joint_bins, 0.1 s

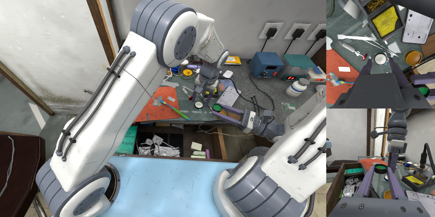R joints 48 59 126 67 88 -6, 590 -192 77, 42 91 0, 91 -42 1, 36. L joints -40 46 85 0 49 15, 663 -141 28, 0 0 -100, -43 -90 0, 50. Torso joints 595. Camera 233 4 566, 58 3 -81, 6 -100 0

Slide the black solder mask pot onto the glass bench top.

128 128 128 128 128 128 88 127 122 125 128 137 129 159 128
